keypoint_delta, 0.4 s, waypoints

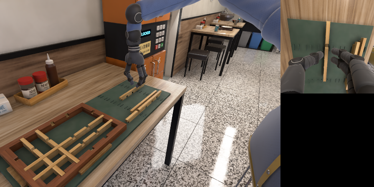R -12 420 848, 6 100 -5, 83 -8 -55, 23, tips 0 -24 177, 15 22 178, -15 22 178. Base. Camera 489, 2 50 86, 100 -4 0

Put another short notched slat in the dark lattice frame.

R499525502498501502506500497t500500500i500501500m500500500 B500500500
